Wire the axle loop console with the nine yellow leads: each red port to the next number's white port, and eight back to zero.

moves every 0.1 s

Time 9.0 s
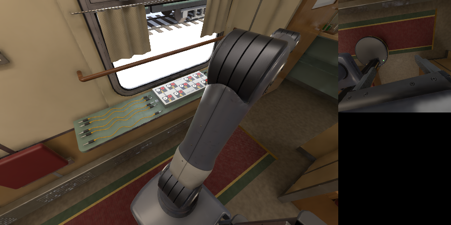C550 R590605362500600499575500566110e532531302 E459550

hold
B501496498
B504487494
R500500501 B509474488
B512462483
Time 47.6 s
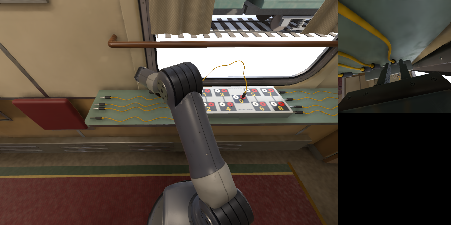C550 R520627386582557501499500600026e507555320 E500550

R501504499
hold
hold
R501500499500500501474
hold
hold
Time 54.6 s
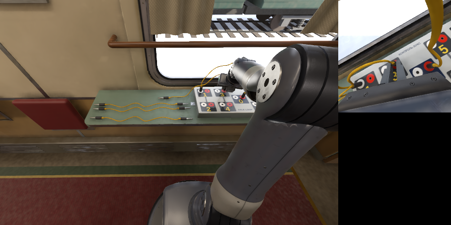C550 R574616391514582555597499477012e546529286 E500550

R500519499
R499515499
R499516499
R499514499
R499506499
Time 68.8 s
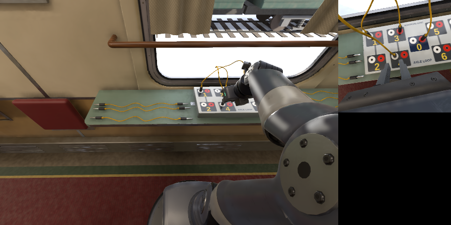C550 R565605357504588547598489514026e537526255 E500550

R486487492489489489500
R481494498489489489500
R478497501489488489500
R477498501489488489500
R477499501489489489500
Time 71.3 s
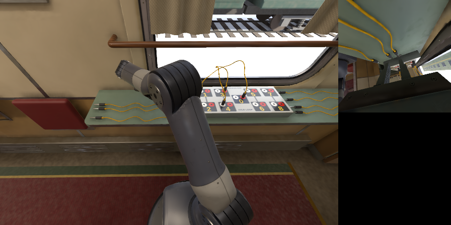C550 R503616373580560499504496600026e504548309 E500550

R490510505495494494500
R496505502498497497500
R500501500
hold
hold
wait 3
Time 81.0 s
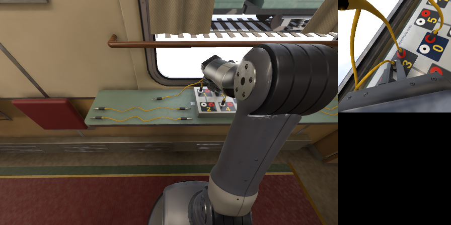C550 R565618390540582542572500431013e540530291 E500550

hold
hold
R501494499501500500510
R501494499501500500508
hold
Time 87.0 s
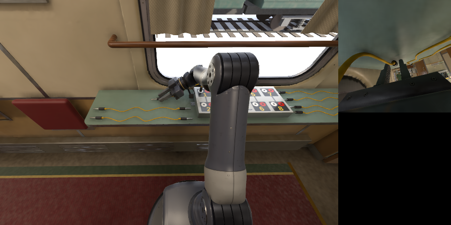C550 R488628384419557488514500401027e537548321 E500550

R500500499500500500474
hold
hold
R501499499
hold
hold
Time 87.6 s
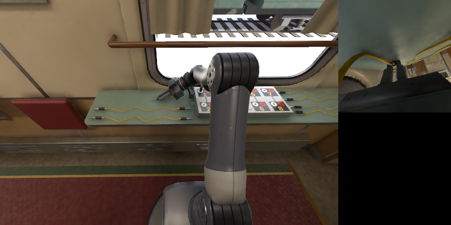C550 R488628384419557488514500401013e537548321 E500550

R500498499501500500500
R500494500503499499500
R500489500506497498500
R501483499510496496500
R503480499514495494500
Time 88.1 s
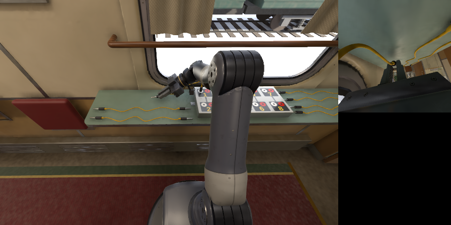C550 R488623384422562491519510402013e537545317 E500550

R507482497516494492500
R511486495517493492500
R512489493517494492500
R513490492516494492500
R513490492516494491500
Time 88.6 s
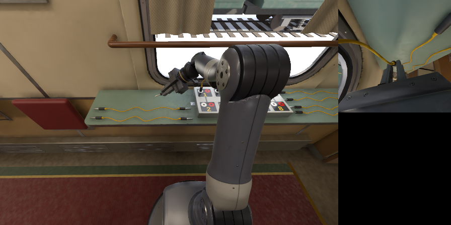C550 R494617382433574504534535413013e537537305 E500550

R513491492516494491500
R513491491516495490500
R513490490516495490500
R513490490515495490500
R514490490515495490500
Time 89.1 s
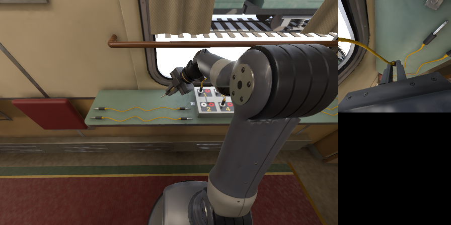C550 R501612377446581521550551430013e537530289 E500550

R514490489515495489500
R514490489515495488500
R514490489514495488500
R515490488514495488500
R516490487513494487500
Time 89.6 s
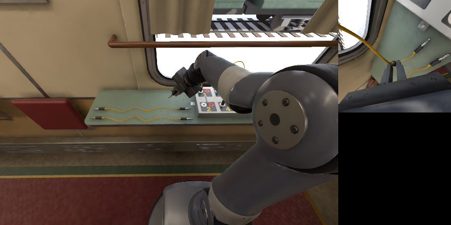C550 R509606371461583539568555451013e538526272 E500550

R516490487512494486500
R516490487511494486500
R517490486511494485500
R520490486510494485500
R524492486508493485500
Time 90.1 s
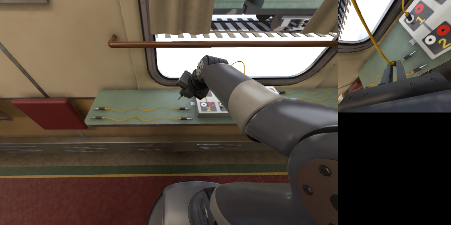C550 R517602365477582552584543469013e540526255 E500550

R533497486507492484500
R541501486505492483500
R547504486504491483500
R550506490503490484500
R546507502501490485500
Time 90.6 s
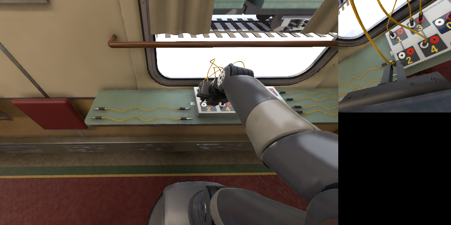C550 R541602358493582557598515490013e538527244 E500550

R541508514500490485500
R529507520500491488500
R518505519500494493500
R509502511500497497500
hold
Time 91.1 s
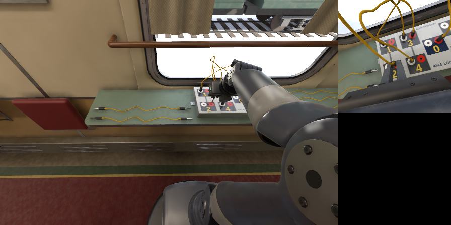C550 R552605365499583556600500502013e538526255 E500550

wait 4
R500500501
hold
hold
hold
R500503500
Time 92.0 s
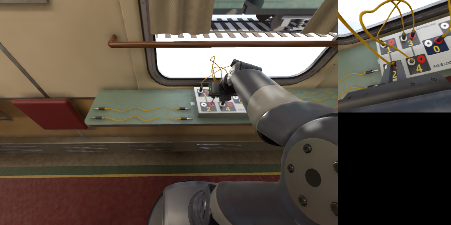C550 R552605365499582557600500502013e538526255 E500550

R500507500
R500511500
R500512500
R500510500
R500506500
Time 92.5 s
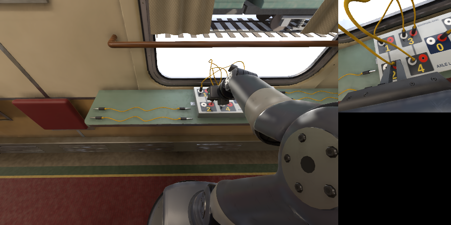C550 R552611366499582557600500502013e538525257 E500550

R500503500
R500501500500500500500
hold
hold
R500503500
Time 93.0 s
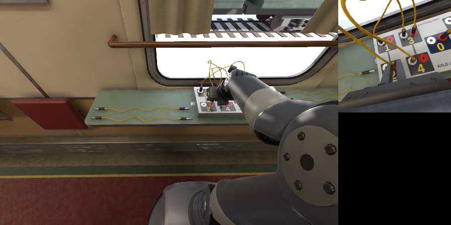C550 R552611366499582557600500502013e538525258 E500550

R500507500
R500511500
R500514500
R500516500
R500518500
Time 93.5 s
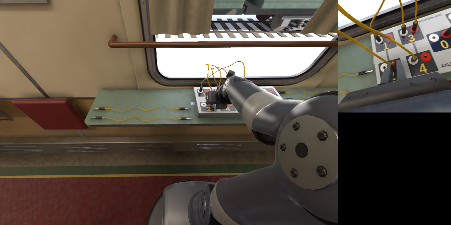C550 R552616366499582558600500502013e539525260 E500550

R500518500
R500516499
hold
R500515499
R500506499
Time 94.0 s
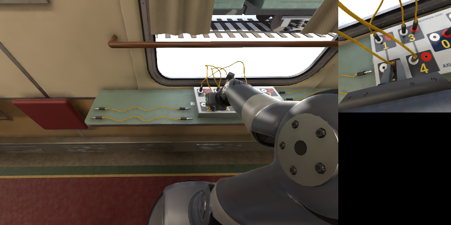C550 R552617366499580560600500502013e539525261 E500550

R500498499
R500496499
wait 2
R500496500501500500510
R500496500501500500508
hold
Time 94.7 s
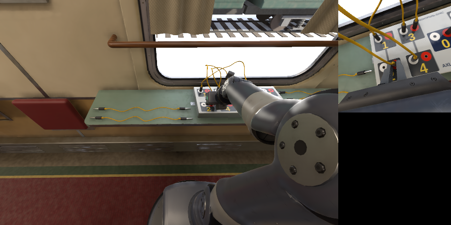C550 R552617365499582557600500502013e539525261 E500550

hold
hold
hold
hold
hold
R501500499499500500500
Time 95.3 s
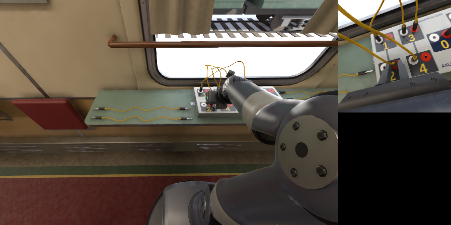C550 R552616366499582557600500502021e539525260 E500550

R501497495499499499500
R501491491498498498500
R500481485496496496500
R500473481493493493505
R498474482491491491500
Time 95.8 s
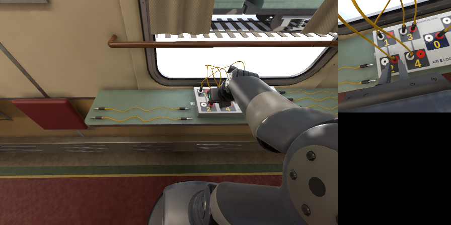C550 R552609360501585552599494508022e538526252 E500550

R495479486489489489500
R490488493489489489500
R485494498489489489500
R483498501489489489500
R482499502489489489500
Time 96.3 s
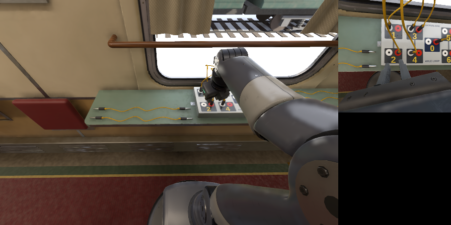C550 R547602356510592537594479528026e539526254 E500550

R482499502489489489500
R482498502489489489500
R483498501489488489500
R483499501489488489500
R482499501489489488500
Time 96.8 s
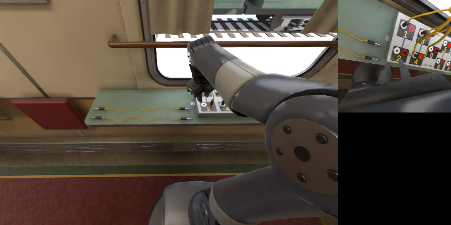C550 R536601357526595519577468555026e538525265 E500550

R482498501489489488500
R483498501489489489500
R483499502489489489500
R482501503489489489500
R482503503489489489500
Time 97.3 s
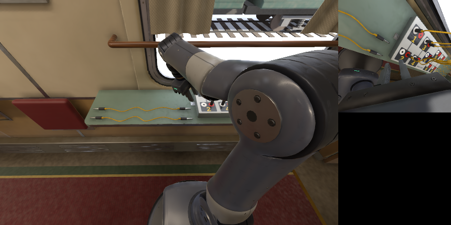C550 R527601358543590507557467576026e532527278 E500550

R482507504489489489500
R483510506489489489500
R483512507489489489500
R482513507489488489500
R482513507489488489500
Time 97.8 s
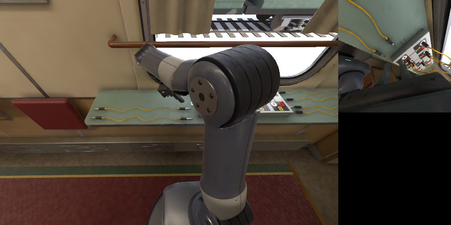C550 R517606361561579500532475591026e521533292 E500550

R482512507489489489500
R482512507489489489500
R483513507489489489500
R484516507489489489500
R486517506490489489500
